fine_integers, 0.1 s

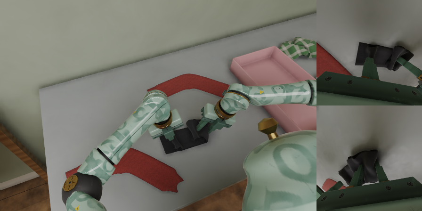R 504 -172 23, 19 32 -93, -46 -81 -37, 33. L 518 -33 48, -3 -24 -97, -9 -97 24, 0. Base. Camera 161 175 750, 56 -26 -78, -43 -90 -1
50389,-17224,2307,-26822,7185,-1399,3336,51777,-3253,4763,28931,-1373,-265,0,0,0,0

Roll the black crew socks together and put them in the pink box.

50519,-16928,2348,-26823,7187,-1390,2736,51787,-3252,4755,28933,-1374,-265,0,-1,10,1
